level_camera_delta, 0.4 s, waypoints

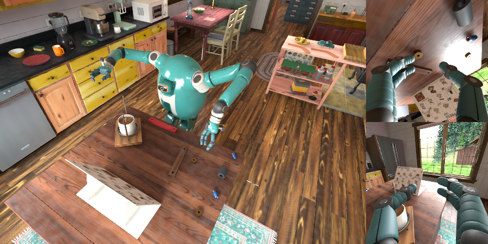R -505 651 1096, -5 -1 -100, -100 -3 5, 40, tips 0 -29 146, 12 28 147, -12 28 147. L 159 860 752, -26 87 -41, 28 -34 -90, 48, tips 0 33 145, 12 -32 147, -12 -32 146. Base. Camera 1898, 2 67 74, 100 -3 0

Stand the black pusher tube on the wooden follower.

R500500500500500500501t500500500i500500500m500500500 L579513466509446530499t500500500i500499500m500500500 B500500500
